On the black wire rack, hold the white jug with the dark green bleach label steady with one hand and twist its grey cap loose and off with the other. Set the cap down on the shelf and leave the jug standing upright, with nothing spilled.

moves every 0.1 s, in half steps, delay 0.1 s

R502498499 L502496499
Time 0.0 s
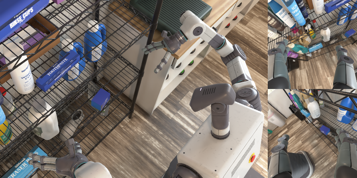C559 R557787455429558460472529592126t500425646i512574647m488574647e670814489 L472748329443563553581533548126t500575645i512426647m488426647e522787247

R502508501e493512502 L501506502
R499526504498500499500e488534505 L498526506498500499500e488526511
R496546505e485554510 L494544507e480550517
R497550503e483562516 L497548503e477560521
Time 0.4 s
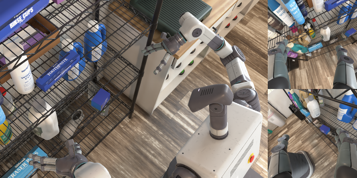C559 R557792455429558460472530591126t500425646i512574647m488574647e669816490 L472752329443564552581533548126t500575645i512426647m488426647e521790248

R502538499e480558519 L502540499e478556519
R508520494e476548518 L510520493e483540516
R510496493501500502500e482524512 L513498489501500502500e490518507
R510488495e491506504 L512488493
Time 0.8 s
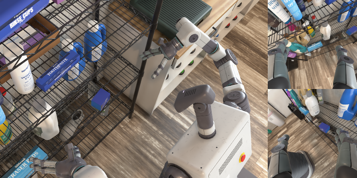C559 R556800455429558460472530591126t500425646i512574647m488574647e666829493 L471760329443564552581533548126t500575645i512426647m488426647e516802252

R507490498 L507490496502500501500
R502500501500500500500
hold
hold
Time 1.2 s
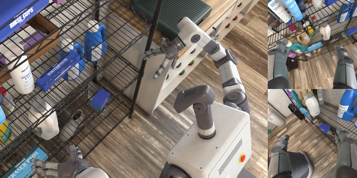C559 R557798455429558460472529592126t500425646i512574647m488574647e665829494 L472759328443563553581533548126t500575645i512426647m488426647e516803252

R502498501t500497498i500504498m500504498
R504498499t500488493i500513494m500513494 L504496499
Rt500479486i500522487m500522487
Rt500477483i500523485m500523485
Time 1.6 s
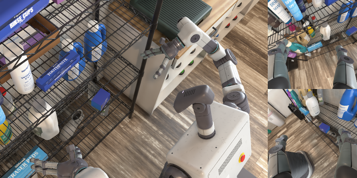C559 R557799455429558460472529592126t500418642i512582643m488582643e665829494 L472759329443563553581533548126t500575645i512426647m488426647e516803252

Rt500484486i500517487m500517487
hold
hold
hold
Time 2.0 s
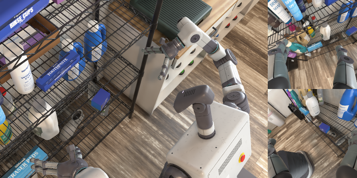C559 R557799455429558460472529592126t500399626i512601629m488601629e665829494 L472759329443563553581533548126t500575645i512426647m488426647e516803252

R482510491504502507500t500501501i500498501m500498501 L498512514506498500500t500498500i500502500m500502500
R460522480508504515500t500507506i500492505m500492505 L493530531513496499500t500493500i500507500m500507500
R437536472513504520500t500511510i500487508m500487508 L488550549519494499500t500488500i500512500m500512500
R426542466516506525500t500501501i500498501m500498501 L486556556525494499500t500489500i500511500m500511500
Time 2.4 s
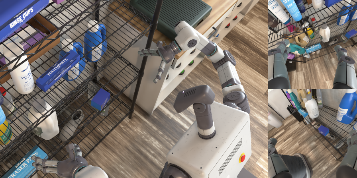C559 R551802452424554463472523593126t500403629i512596632m488596632e664831493 L471764333442560555580530552122t500570646i512431647m488431647e515807253

R423546463516508530500t500508505i500493504m500493504 L485560558525494499500t500491500i500511500m500511500
R425544464515508527500t500503503i500497502m500497502 L486558556525494499500t500493500i500511500m500511500
R424546461512506522500t500503503 L487558559527494500500t500495500i500510500m500510500
R424546461509504519500t500502502i500498501m500498501 L487560561527494500500t500495500i500504500m500504500
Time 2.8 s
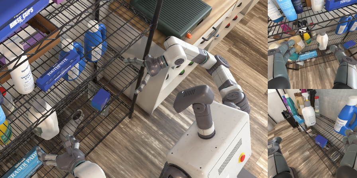C559 R534812445414542473473508596126t500409635i512589637m488589637e657839491 L467777346440549563578519560096t500558646i512446647m488446647e514824258

R422548461508504515500t500507504i500492504m500492504 L486562563525494499500t500494500i500503500m500503500
R423546463505504510500t500502501i500499501m500499501 L487558561523494498500t500497500i500506500m500506500
R422546461502502507500t500505503i500496502m500496502 L487558561521494500500t500502500i500501500m500501500e519566528
R424546461t500498499i500503499m500503499 L485558560519496499500t500498500e519560528
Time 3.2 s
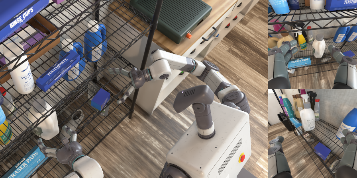C559 R517822436409535476475501597126t500413637i512586639m488586639e646846486 L463790359437538568575507566085t500553646i512451647m488451647e516840263

R424546461501500502500 L487558561515498500500t500491500i500505500m500505500
R424548459 L486560563510498501500t500497500i500499500m500499500
R424546461499502502500 L485556560504500501500
R426544462 L485554560502502501500
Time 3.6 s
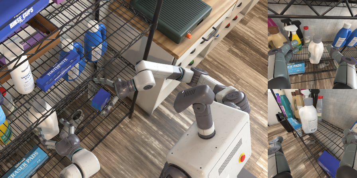C559 R500833427409534476475500597126t500412637i512588638m488588638e632852478 L459803373436531570574500568080t500549646i512452647m488452647e520850268

R426546462499500502500 L485556560e497520526
R428544462 L484556556501502502500e500526529
R435540467 L484552549503502503500
R446530472 L486542540
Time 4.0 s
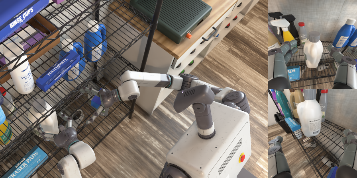C559 R483843419409533476475500597126t500411637i512588638m488588638e620855469 L454816385436530571574500567084t500551646i512450647m488450647e519853273

R460524478 L491530531503502503500
R473516484 L494522521
R488506492 L499510510
L501500502
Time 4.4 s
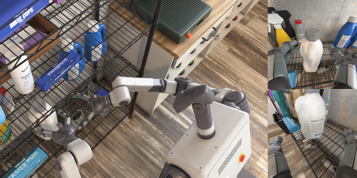C559 R475848415409533477475500597126t500411637i512588638m488588638e612855463 L452823391437528572575500566084t500551646i512450647m488450647e520857276

hold
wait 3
L502494499
R504494501 L504492499
hold
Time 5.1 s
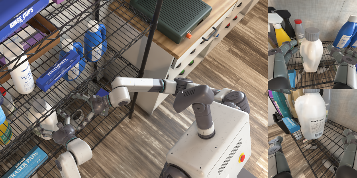C559 R475849414409533477475500597126t500411637i512588638m488588638e612855463 L452823391437528572575500566084t500551646i512450647m488450647e520857276

R504494499
hold
hold
L488494513t500496500i500504500m500504500
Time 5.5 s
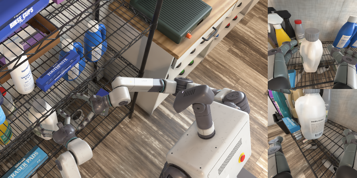C559 R475848414409533477475500597126t500411637i512588638m488588638e612855463 L452823391437528572575500566084t500551646i512450647m488450647e520857276

L471492529
L458492546502498501500i500504500m500504500
L453494553t500498500i500504500m500504500e469504566
L464496544i500504500m500504500e478504556
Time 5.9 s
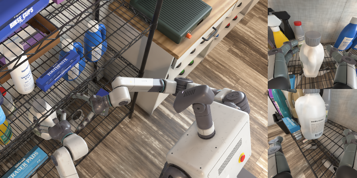C559 R475848414409533477475500597126t500411637i512588638m488588638e612855463 L446822397436528572575500566077t500548646i512453647m488453647e516856282

L477498529t500498500i500504500m500504500e485502539
L486494519t500497500e490500526
L492496512e494500519
L498496508t500502500i500500499m500500499e498500514
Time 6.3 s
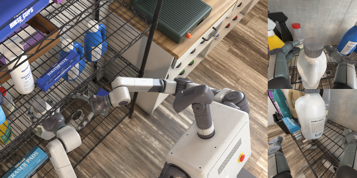C559 R475848414409533477475500597126t500411637i512588638m488588638e612855463 L439822404436528572574500567071t500546646i512458647m488458647e512856290

Lt500495499i500506499m500506499
Lt500499500i500501500m500501500
Lt500495499i500503500m500503500
Rt500502502i500496503m500496503 Lt500498500i500502501m500502501
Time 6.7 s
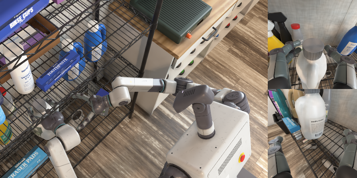C559 R475848414409533477475500597126t500411637i512588638m488588638e612855463 L438823405436527572575500567065t500543646i512461646m488461646e512856292

Rt500507505i500490506m500490506 L502496501t500495500i500505500m500505500
Rt500512507i500488507m500488507 L502496501499502502500t500495500i500505500m500505500
Rt500507503i500494503m500494503 Lt500495500i500505500m500505500
Rt500500501i500499501m500499501 Lt500495500i500505500m500505500
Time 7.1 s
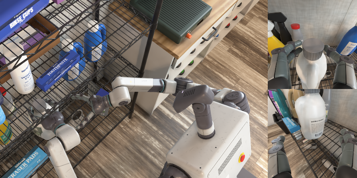C559 R475848414409533477475500597126t500418641i512580643m488580643e612855463 L438822405436527572575500566057t500538646i512464647m488464647e512856291

Rt500500501i500498502m500498502 Lt500501500i500505500m500505500
Rt500502502 L502496499500502500500t500495499i500503499m500503499
Rt500507503i500494502m500494502 Lt500484497i500511498m500511498
Rt500503501i500498500m500498500 L502494501500502500500t500473492i500518495m500518495
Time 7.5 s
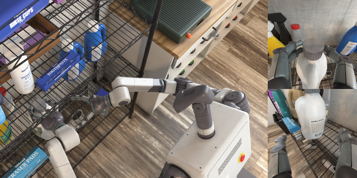C559 R475848414409533477475500597126t500420643i512577645m488577645e612855463 L438823405437527573575500566054t500538646i512467647m488467647e512856291

L504490499500504500500t500470491i500521495m500521495
L505486497500510500500t500470490i500523494m500522494
Ri500501500m500501500 L505482497500516500500t500471491
L505480497502520501500m500523494
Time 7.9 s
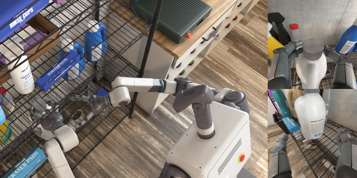C559 R475848414409533477475500597126t500423644i512575645m488575645e612855463 L439822405440528575578500563050t500535645i512468646m488468646e511855290

L507484498502528501500
L507490496500532500500
L507490496499534502500
L507492496501534502500
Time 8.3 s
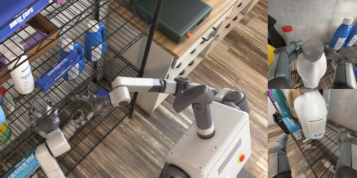C559 R475848414409533477475500597126t500423644i512576646m488576646e612855463 L440821405455528585588500547049t500535645i512469646m488468646e510852287

L507494498502536501500
L507494498500536500500
L509492498500534500500
L509492498500534500500
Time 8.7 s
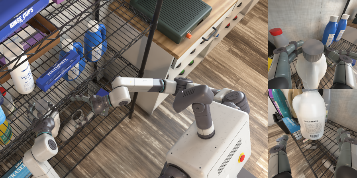C559 R475848414409533477475500597126t500423644i512576646m488576646e612855463 L441820405478528594597500522049t500535645i512469646m488468646e509852290

L508494500500534500500
L506494500502534501500
L506494500502534501500
R501496498 L509494498500534500500
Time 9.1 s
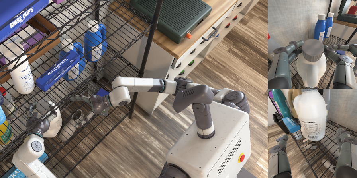C559 R475848414409533477475500597126t500423644i512576646m488576646e612855463 L442820405503528596600500497049t500535645i512469646m488468646e505850297

R487500494499500502500 L509492498500534500500
R470506489 L506494500500534500500
R454512487 L506496500500530500500
R442512483 L506500500500524500500
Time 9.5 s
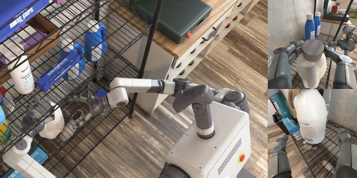C559 R471849413408533476475500597126t500423644i512576646m488576646e610855461 L444820405528527592596500471049t500535645i512469646m488468646e501845306

R437512480 L506504500500518500500
R441508481499502502500 L504506499500512500500
R446508485
R453506489 L502504501
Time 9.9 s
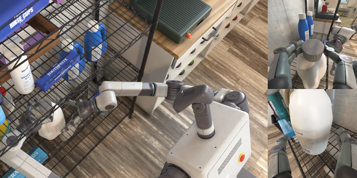C559 R458852409408532477475500597126t500423644i512576646m488576646e600850454 L445821405540527587591500458049t500535645i512469646m488468646e498841312

R463504491
R473500492
R481498494
R488498497
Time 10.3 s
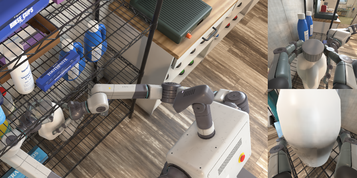C559 R449854407408532477476500597126t500423644i512576646m488576646e593846448 L445821405541527587590500457049t500535645i512469646m488468646e498841312

R497496497
R501496498
hold
hold
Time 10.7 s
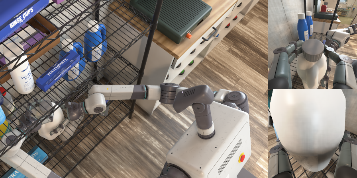C559 R447855407408532477476500597126t500423644i512576646m488576646e591845447 L445821405541527587590500457049t500535645i512469646m488468646e498841312

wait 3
R504494499
hold
hold
R504496499
hold
L502504501
R506496502 L503502503498500501500
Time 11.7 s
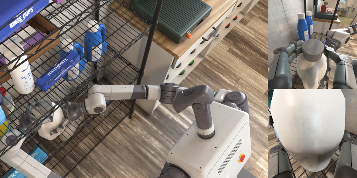C559 R447854407408532477476500597126t500423644i512576646m488576646e591845447 L445821405541527587590500457049t500535645i512469646m488468646e498841312

R507496504 L504502507
R507496506 L505502510496498501500
R506494508 L505500510
R507494506e501504496 L504498507
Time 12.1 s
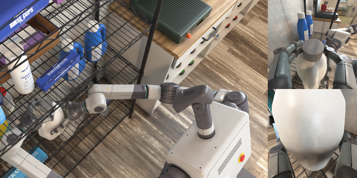C559 R448855408408532477476500597126t500423644i512576646m488576646e592845448 L446822406541528587590500457049t500535645i512469646m488468646e498840313

R505496504 L502498507
hold
hold
R504494499
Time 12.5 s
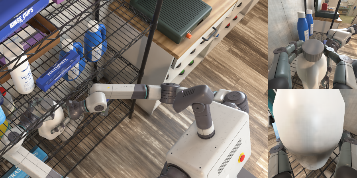C559 R448855409408532477476500597126t500423644i512576646m488576646e592846448 L446822408540529587591500458049t500535645i512469646m488468646e498840313

hold
Rt500507501i500495501m500495501
hold
Rt500507501
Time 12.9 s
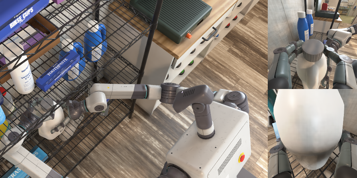C559 R448854409408532477476500597126t500425645i512575646m488575646e592846448 L446822408540529587591500458049t500535645i512469646m488468646e498840313

Rt500499500i500495500m500495500
Ri500495500m500495500
Ri500495500m500495500 L505496497500498500500
Ri500495500m500496500
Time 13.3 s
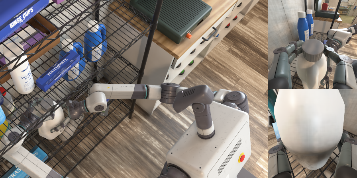C559 R448854409408532477476500597122t500427645i512567647m488567647e592846448 L446822408540529587591500458049t500535645i512469646m488468646e498840313

Ri500499500m500496500 L502496499
Ri500501500m500496500
Rt500507502i500496501m500497501 L502496501500498500500
Rt500520504i500486502m500488502 L504498499500494500500
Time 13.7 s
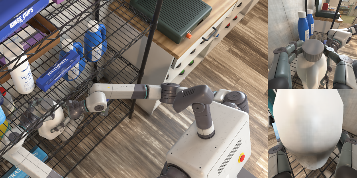C559 R448854409408532477476500597121t500426645i512566646m488563647e592846448 L446822408539529587591500459049t500535645i512469646m488468646e498841313

Rt500531505i500476503m500478503 L504496499500490500500
Rt500533504i500473502m500474502 L504496499500482500500e512524487
Ri500471502m500472502 L505496497500472500500
Rt500531503 L505496497502464501500
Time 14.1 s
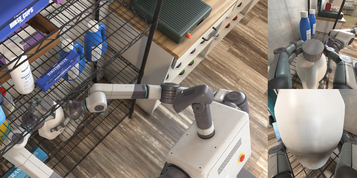C559 R448854409408532477475500597115t500432646i512565647m488563647e592846448 L446822408533530590594500466049t500534645i512469647m488468646e500843310

Rm500472501 L507496498502460501500
Rm500472501 L508496500501460498500t500474492i500524492m500526492
L506496500501460498500
R502496501500504500500 L506496500501458498500
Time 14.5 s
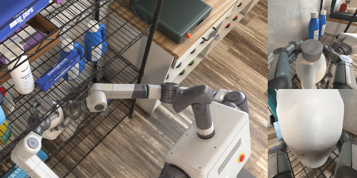C559 R448854409409532475474500597110t500435646i512563647m488562647e592846448 L446822408509530595599501490049t500533644i512467647m488466647e505850300

L506496500501458498500
L506496500501458498500
L506496500501458498500e513502468
L508496502500458500500
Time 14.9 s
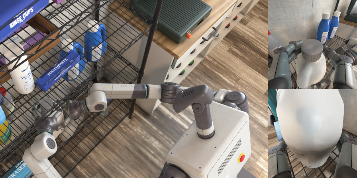C559 R448854408409532475474500596111t500435646i512563647m488562647e592846448 L446822408483529594598501517049t500533644i512467647m488466647e509852290

L508496502500460500500
L508496502501462498500
L508496502501464498500
L508496502501464498500
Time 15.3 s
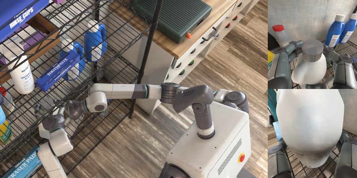C559 R448854409408532476475500597111t500435646i512563647m488562647e593846448 L446822408457529585589501545049t500533644i512468647m488467647e510850285

L508496502501464498500
L508496502500464500500
L508496502500468500500
L508494500501478498500
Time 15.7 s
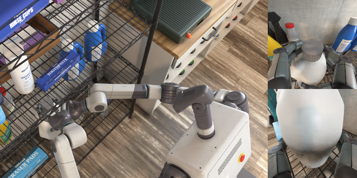C559 R448854409408532477475500597111t500435646i512563647m488562647e593846448 L446822408436529571575501567049t500534644i512468647m488467647e510852289

L506494500501488498500
hold
hold
L504494499500500500500
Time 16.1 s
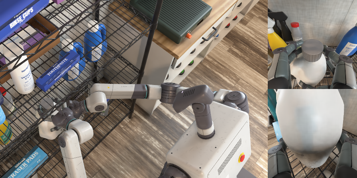C559 R448854409408532477475499597111t500434646i512563647m488562647e593846448 L446822408429529564567500574049t500534644i512468647m488467647e510854292

hold
hold
hold
Lt500477494i500520494m500521494
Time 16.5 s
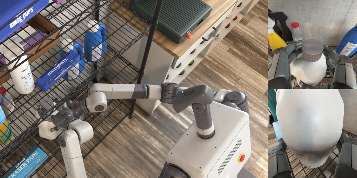C559 R448854409408532477475499597111t500434646i512563647m488562647e593846448 L446822408429529564567501574049t500534644i512468647m488467646e510854292

L504498501501504498500t500490498i500509498m500509498
L504498501501506498500t500501500i500499500m500499500
L502498499501508498500i500499500
L504498499500520500500t500501500i500499500m500499500
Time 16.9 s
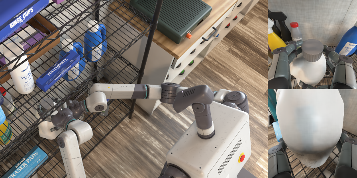C559 R448854409408532477476499597111t500434646i512563647m488562647e592846448 L446822408430529566569500573051t500535645i512467647m488466646e510854292

L503500497500532500500t500502500i500499500m500499500
L499500496500546500500t500504500i500496500m500496500e503486470
L497498495500558500500t500505500i500494499m500495500e504502493
L493496494502564501500e499510518
